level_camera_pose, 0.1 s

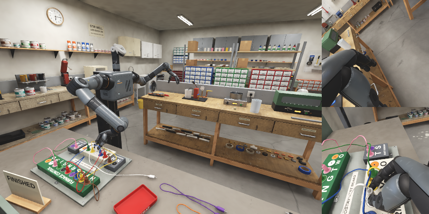R -399 551 810, -35 69 -64, -75 20 63, 1, tips 15 33 123, 24 57 125, 6 45 63, -14 43 56. L 154 276 1765, 0 100 0, -88 0 47, 96, tips 17 13 122, 29 -106 123, 6 -107 125, -18 -107 121. Base. Camera 634, 1 32 95, 100 -2 0
R400638452465569436425520563001t500500500i500500500m500500500r500500500 L538569691500600500412500547096t500500500i500500500m500500500r500500500 B500500500

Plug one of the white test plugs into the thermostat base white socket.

R400638451465568436425521563000t503508498i499491497
